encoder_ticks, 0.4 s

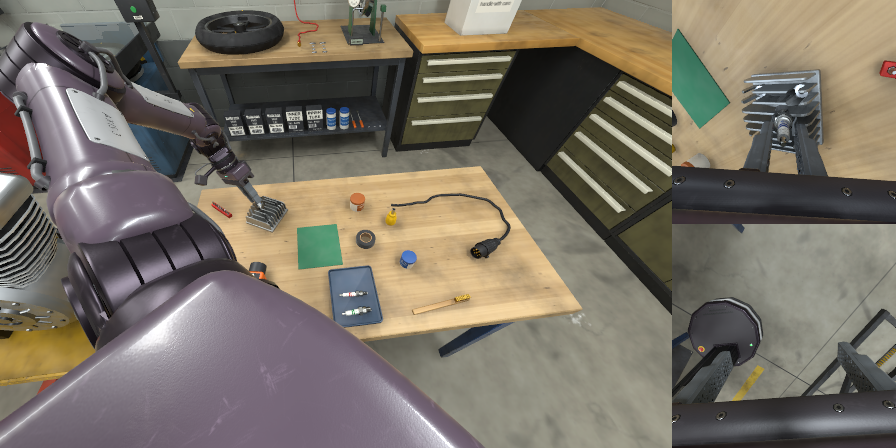R joints 31 122 -28 122 -81 27 108, 299 -463 288, 0 0 -100, 0 -100 0, 110. L joints -22 107 -33 73 -25 53 -77, 326 609 78, 15 -40 -90, -11 90 -42, 22. Torso joints 835. Base. Head 43 53. Camera 107 52 658, 44 41 -80, 69 -73 0
2404,3433,1735,3437,1121,2351,3279,110,1794,3262,1668,2881,1761,2650,1168,22,835,0,0,2048,2540,2647

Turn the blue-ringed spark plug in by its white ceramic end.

2404,3433,1735,3437,1121,2350,3279,110,1895,3196,1692,2848,1553,2601,1579,22,835,0,0,2048,2540,2647
